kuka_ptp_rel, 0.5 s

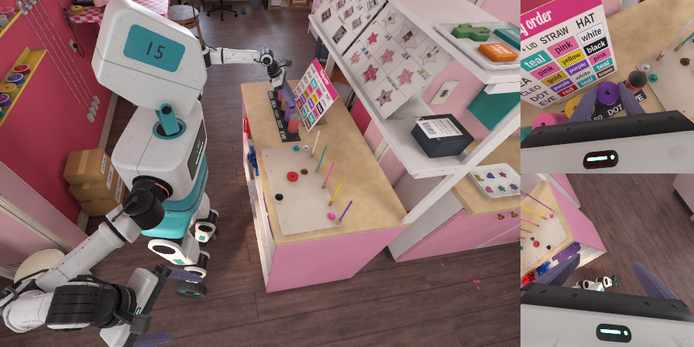R joints 95 127 -49 120 -56 104 -150, 211 -466 1191, 42 19 -89, -33 -88 -34, 128. L joints 73 97 -71 94 -83 57 -8, 480 570 1032, 57 -5 -82, -8 -100 1, 53. Torso joints 401. Base. Camera 378 -573 1878, -2 61 -80, 100 9 4

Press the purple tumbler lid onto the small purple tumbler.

R: PTP_REL {A1 -0.10, A2 -0.12, A3 0.08, A4 0.05, A5 -0.01, A6 -0.04, A7 0.16}
L: PTP_REL {A1 -1.82, A2 -0.47, A3 -1.93, A4 -0.81, A5 0.36, A6 -3.63, A7 -0.92}
L: GRIP(43.5)
